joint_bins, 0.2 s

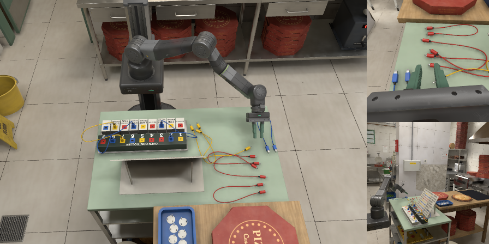R joints -64 73 49 -64 52 -83, 575 625 110, 79 0 -62, 7 -99 9, 25. Torso joints 537. Base. Camera 1491 225 1536, -58 1 -81, 3 100 -1

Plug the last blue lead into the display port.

125 146 102 126 128 132 58 128 128 128 128
